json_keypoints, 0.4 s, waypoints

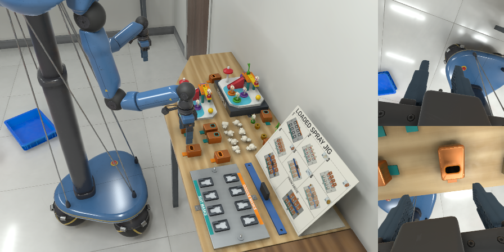R 388 -401 903, 0 0 -100, -5 -100 0, 94. L 389 400 859, 0 0 -100, 4 -100 0, 37. Base. Camera 21 -1463 1894, 26 72 -64, 94 -33 1
{"right": {"points": [387.3, -401.0, 1023.5, 390.6, -344.4, 903.3, 384.4, -458.3, 903.6]}, "left": {"points": [389.1, 399.8, 979.4, 390.2, 370.9, 859.4, 387.9, 428.1, 859.3]}, "base": [0.0, 0.0, 0.000]}

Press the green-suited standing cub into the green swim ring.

{"right": {"points": [387.3, -402.3, 1022.9, 390.6, -345.5, 902.8, 384.4, -459.3, 903.0]}, "left": {"points": [389.2, 398.5, 979.9, 390.2, 369.9, 859.9, 387.9, 427.0, 859.9]}, "base": [-36.7, -80.4, 0.253]}
